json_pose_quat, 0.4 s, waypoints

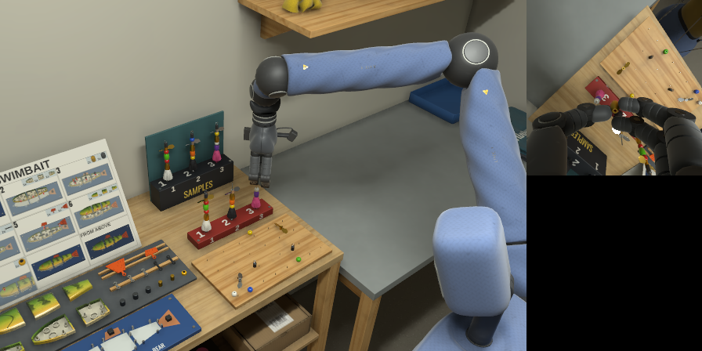R 761 -55 1041, -1 0 -100, -76 65 1, 3, tips 0 -15 159, 15 15 161, -15 7 158. Base. Camera -211 671 1937, 65 -49 -59, -57 -82 5
{"arm": {"position": [0.761, -0.055, 1.041], "rotation": [0.004, 0.417, -0.909, -0.003], "gripper": 0.003, "thumb": [0.000, -0.015, 0.159], "index": [0.015, 0.015, 0.161], "middle": [-0.015, 0.007, 0.158]}, "base": [0.000, 0.000, 0.000]}

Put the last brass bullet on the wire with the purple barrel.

{"arm": {"position": [0.806, -0.065, 1.042], "rotation": [0.004, 0.436, -0.900, -0.001], "gripper": 0.000, "thumb": [0.000, -0.011, 0.156], "index": [0.015, 0.008, 0.158]}}
